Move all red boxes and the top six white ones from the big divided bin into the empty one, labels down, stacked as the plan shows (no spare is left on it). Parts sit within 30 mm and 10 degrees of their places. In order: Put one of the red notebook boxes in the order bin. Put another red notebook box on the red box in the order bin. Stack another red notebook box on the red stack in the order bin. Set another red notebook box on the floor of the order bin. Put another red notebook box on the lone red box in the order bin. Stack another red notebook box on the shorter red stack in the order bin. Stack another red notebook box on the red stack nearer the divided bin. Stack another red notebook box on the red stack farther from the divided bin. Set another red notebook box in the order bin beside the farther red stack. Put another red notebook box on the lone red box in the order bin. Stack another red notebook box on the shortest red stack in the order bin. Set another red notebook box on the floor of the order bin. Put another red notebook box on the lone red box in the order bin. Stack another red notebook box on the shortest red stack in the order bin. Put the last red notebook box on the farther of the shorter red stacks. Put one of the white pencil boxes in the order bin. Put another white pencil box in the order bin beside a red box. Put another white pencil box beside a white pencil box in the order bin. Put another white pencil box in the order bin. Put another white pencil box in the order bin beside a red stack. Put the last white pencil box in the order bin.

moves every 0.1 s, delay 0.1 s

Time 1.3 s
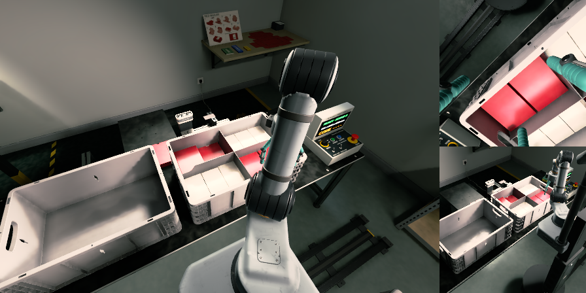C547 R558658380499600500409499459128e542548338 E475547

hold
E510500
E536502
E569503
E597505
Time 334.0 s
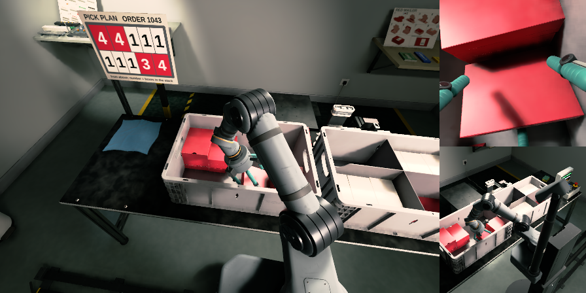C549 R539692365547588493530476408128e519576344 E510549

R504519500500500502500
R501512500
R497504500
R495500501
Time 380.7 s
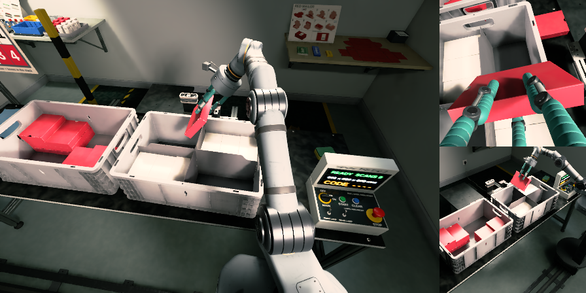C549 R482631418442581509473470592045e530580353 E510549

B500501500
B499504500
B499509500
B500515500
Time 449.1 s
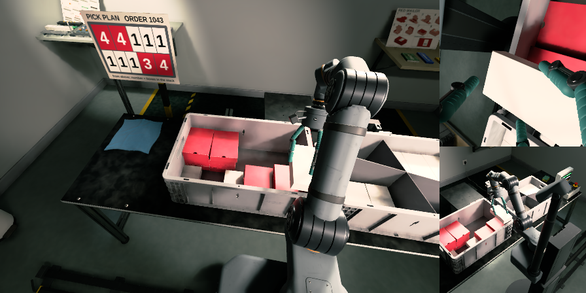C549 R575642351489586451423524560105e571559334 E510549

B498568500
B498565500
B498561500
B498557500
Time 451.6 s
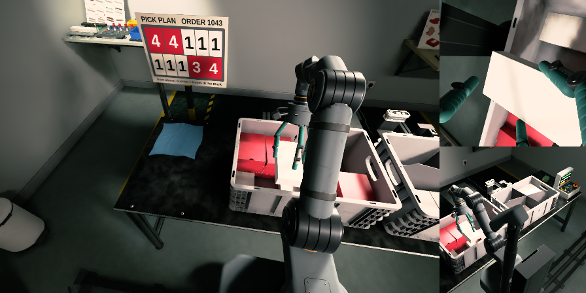C549 R561642357491586450422525557105e558561339 E510549

R488541500
R496548495
R500550495
R500550497
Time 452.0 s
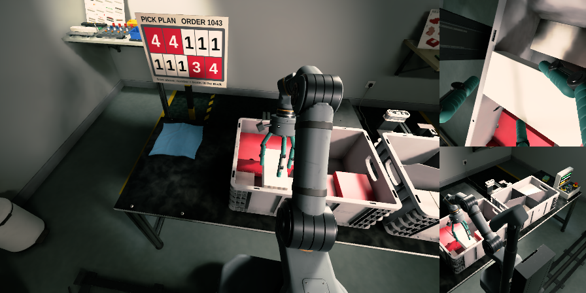C549 R553659358492586449421525556105e554567345 E510549

R500549500
R500546500
R501538499
R501529499
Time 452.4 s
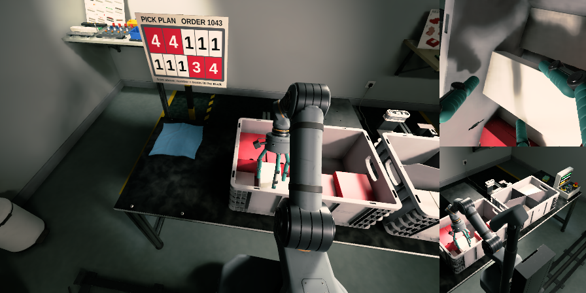C549 R553681357491586449421525556105e554577352 E510549

R501521499
R501517500
R500516500
R500516500
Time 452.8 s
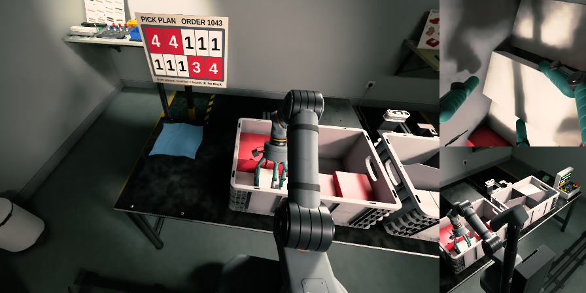C549 R554692358491586450421525556105e555584356 E510549

R500515500
R500513499
R501508499
hold
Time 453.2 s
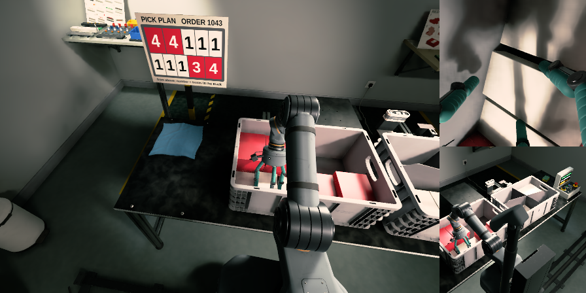C549 R554699358492586450421525556105e555589358 E510549

hold
hold
R500500499500500500511
hold
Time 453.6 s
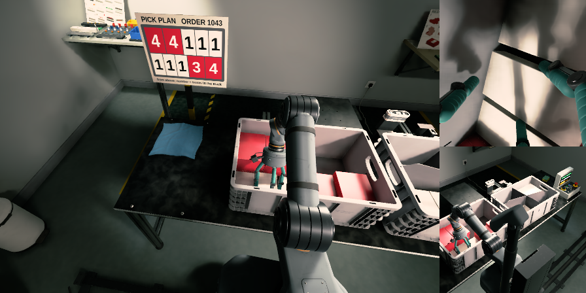C549 R554699358491586450421525557105e555590358 E510549

hold
hold
R500492502
R500479505
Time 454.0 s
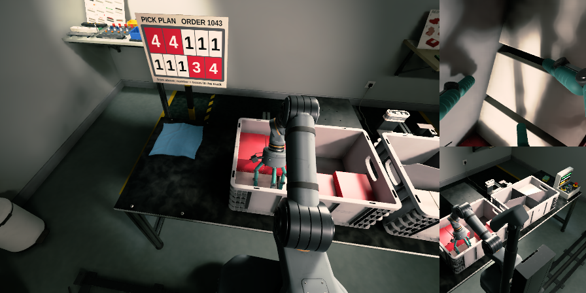C549 R554699357491586450421525557116e555590358 E510549

R501466507
R501457508
R501452508
R502451509
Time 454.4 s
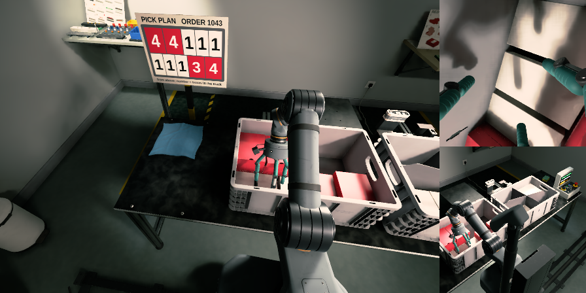C549 R554686360491587451421524557116e555582355 E510549

R502451509
R501451509
R501452508
R502455508
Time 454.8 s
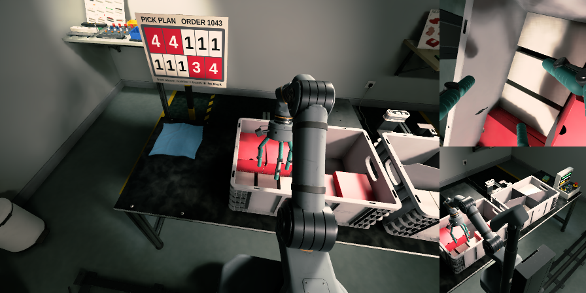C549 R554665364491587451421524557116e555572349 E510549

R501461507
R501470505
R500481503
hold
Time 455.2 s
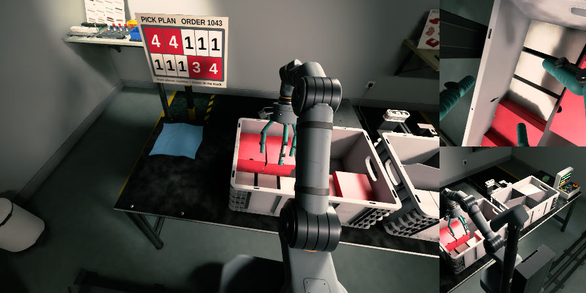C549 R555648367491587451421524557116e556569347 E510549

R500499500
hold
hold
R503501506503490503504
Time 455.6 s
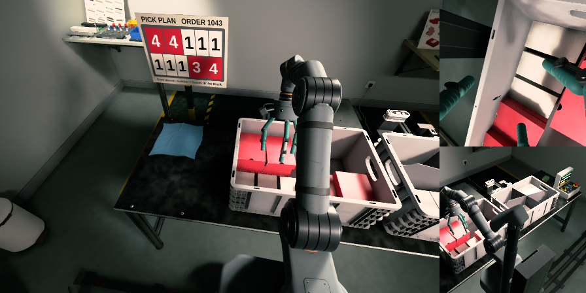C549 R555646367491586451421524557116e556569347 E510549

R507502512506481507500
R509502517509474509500
R511503519510470510500
R510502520510468510500
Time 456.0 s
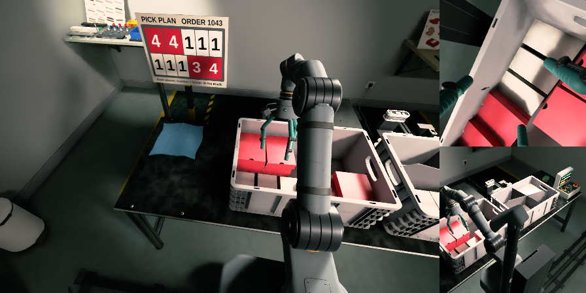C549 R558647372495590456408513537120e556569347 E510549

R510502521510469509500
R511503521510468508500
R511503521510468508500
R510502520510468507500
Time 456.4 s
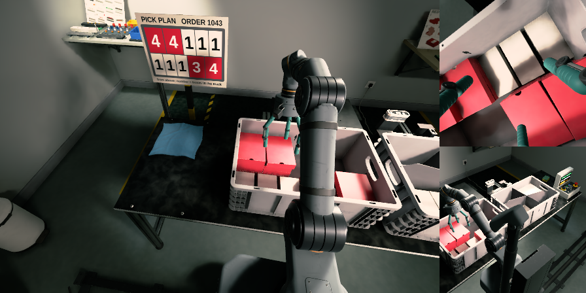C549 R562648380500595469400497490120e557568346 E510549

R510502521510467506500
R510502521509467505500
R511502521508467505500
R511502521509467504500
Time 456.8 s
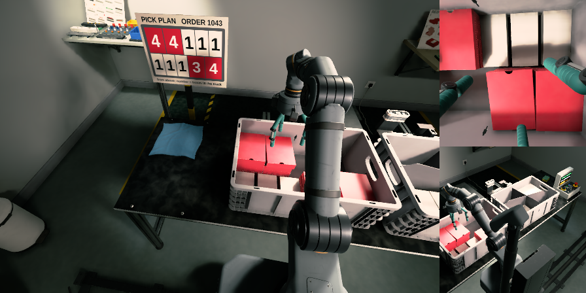C549 R567649389503599484418493443120e560567344 E510549

R510502520509467503500
R509501519509468502500
R508501519509470502500
R508501515507475501500
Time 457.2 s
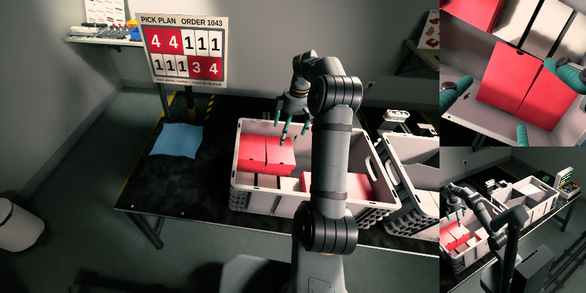C549 R571650398503600498455499410120e563566342 E510549

R506501511505482501500
R503500506503491501500
hold
R500500500
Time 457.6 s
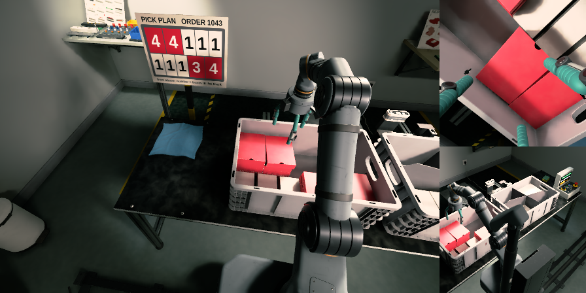C549 R573650403500600506482506402120e566565341 E510549

hold
hold
B500497500
B500492500
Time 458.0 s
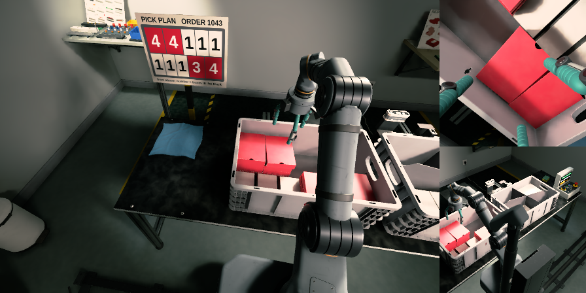C549 R574650403500600506482506402120e567565341 E510549

B501487500
B501481500
B500476500
B501471500
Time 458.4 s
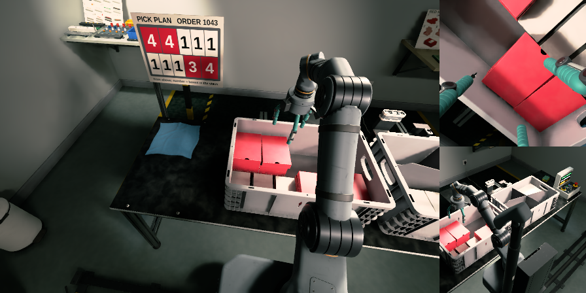C549 R574650402500600506482506402120e566565341 E510549

B501466500
B501461500
B502456500
B501452500
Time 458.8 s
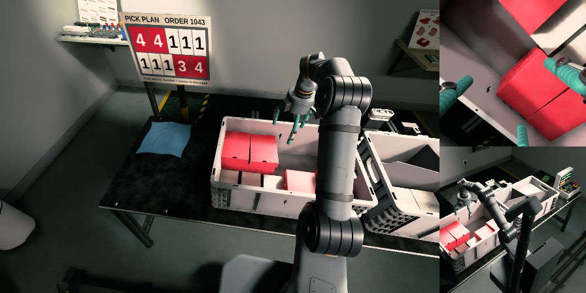C549 R574650403500600506482506402120e564565341 E510549

B501448500
B502444500
B502441500
B502438500
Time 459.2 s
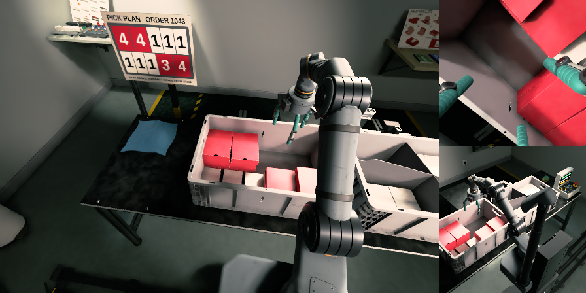C549 R574650403500600506482506402120e564565341 E510549

B502435500
B502432500
B502430500
B502428500
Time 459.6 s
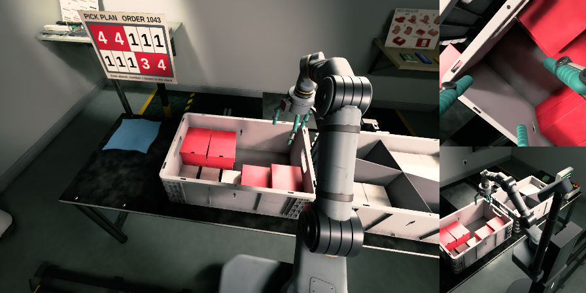C549 R574650403500600506482506402120e563565341 E510549

B502426500
B502426500
B502425500
B502425500
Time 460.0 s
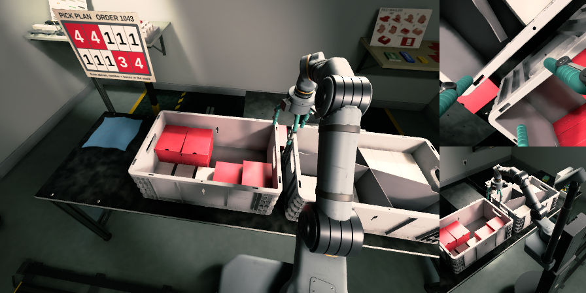C549 R573650403500600506482506402120e562565342 E510549

B503425500
B503426500
B502427500
B502429500
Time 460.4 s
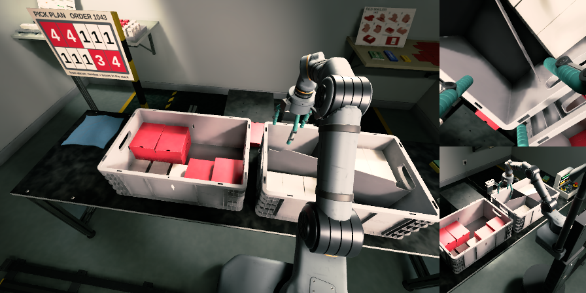C549 R573650402500600506482506402120e563565341 E510549

B502431500
B502433500
B502435500
B502438500
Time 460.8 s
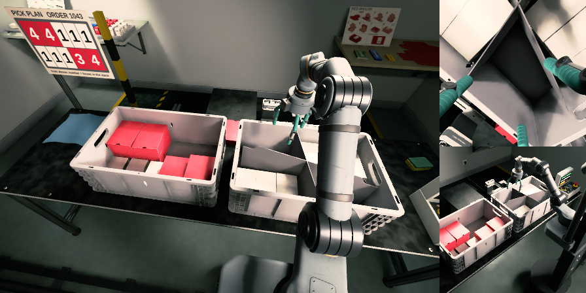C549 R573650403500600506482506402120e563565341 E510549

B501441500
B501445500
B502449500
B502453500
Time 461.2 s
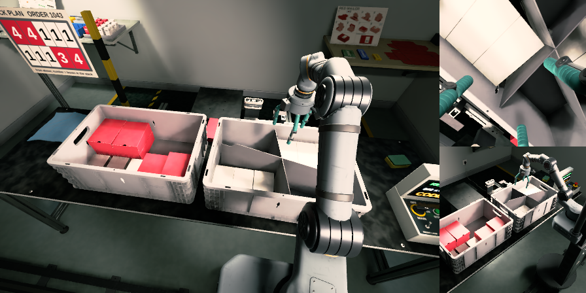C549 R573650403500600506482506402120e564565342 E510549

B501457500
B501462500
B501467500
B501472500
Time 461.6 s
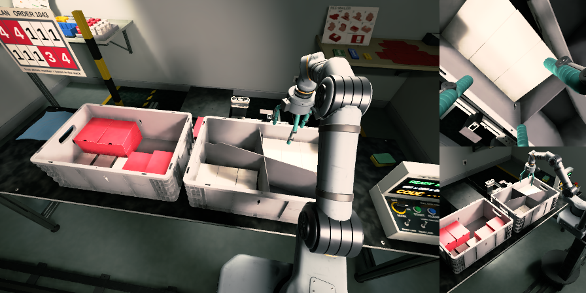C549 R573650403500600506482506402120e565565341 E510549

B501477500
B500482500
B500488500
B500494500
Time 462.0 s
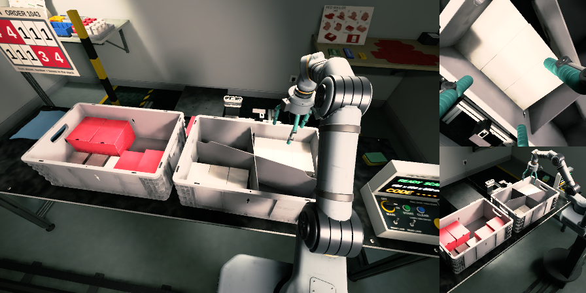C549 R573650403500600506482506402120e566565341 E510549

hold
hold
hold
hold
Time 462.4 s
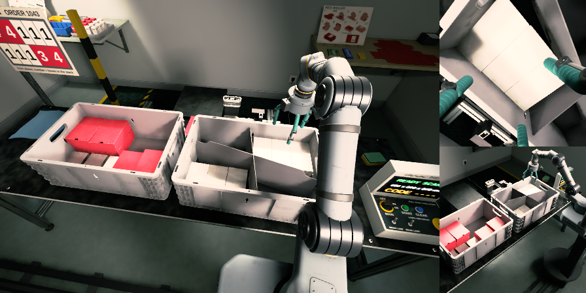C549 R574650403500600506482506402120e567565341 E510549

hold
R500508501502500500500
R501516503505500499500
R502520503506500499500
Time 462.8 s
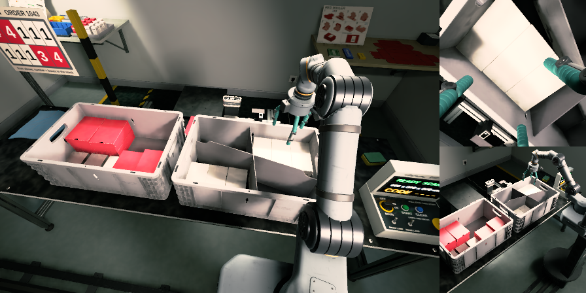C549 R574653403501600508482508402120e567565341 E510549

R502520503507500499500
R502521503507500499500
R501522503507500499500
R501522503507500499500
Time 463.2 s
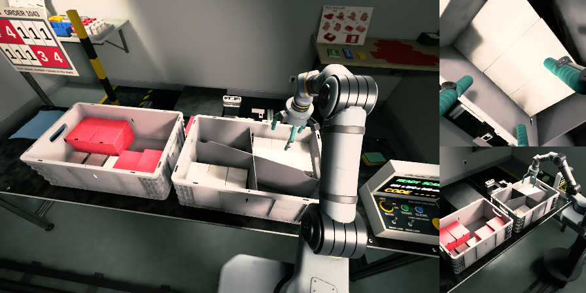C549 R575662404503598518482518403120e567564339 E510549

R502523503507500499500
R503524503508500499500
R502525503508500499500
R500520501506500499500
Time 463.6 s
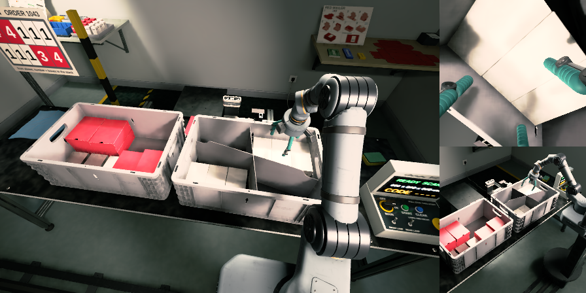C549 R575673406505596529482529406120e568565339 E510549

R499513497
R498506490
R498502483
R497500477
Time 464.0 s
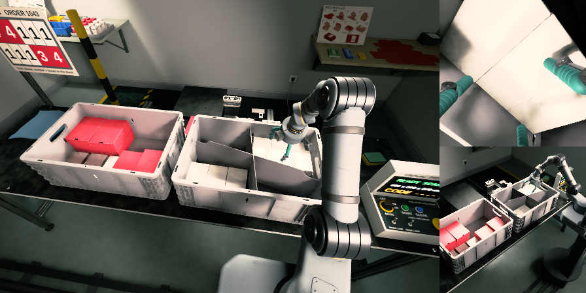C549 R575678403505594532482533407120e568565340 E510549

R495500474
R495500475
R496500478
R497501483
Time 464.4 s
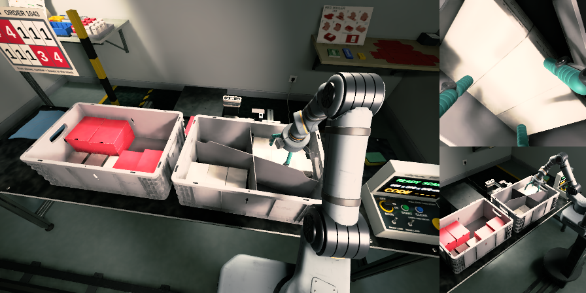C549 R574677393506594533482533407120e567561335 E510549

R497502488
R499504495
R501507501
R502511504
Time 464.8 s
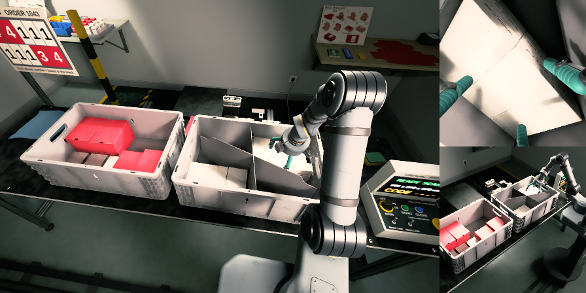C549 R573678389506595532482532407120e566559334 E510549

R501514505
R501514505
R501513506
R504509509
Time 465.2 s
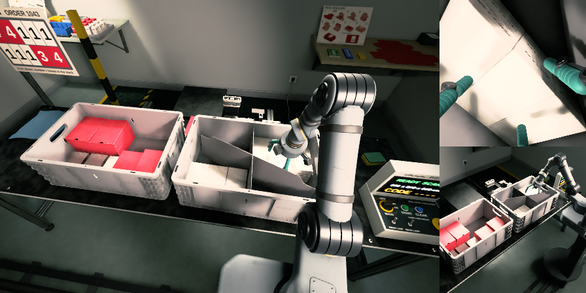C549 R573684391505595531482531407120e565563339 E510549

R503503511
R504500510
R503499509
R502499507
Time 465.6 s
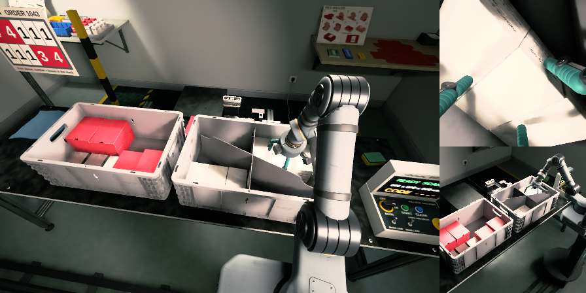C549 R574686394506595531482532407121e566566342 E510549

hold
hold
R502498507501499500500
R502497508500499500500
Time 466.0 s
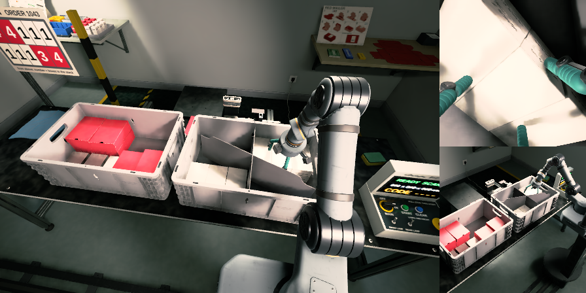C549 R574686394506595531482531407121e567566342 E510549

R503496508498500500500
R502496508496500501500
R502496508495499501500
R501496508495499501500
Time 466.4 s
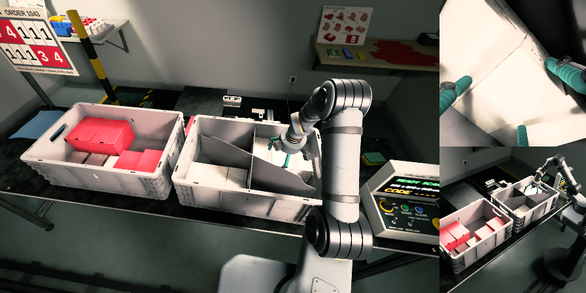C549 R574686395504597523481524405122e568568342 E510549

R501496508494499501500
R501496508494499501500
R502496508495499501500
R502496508495499501500
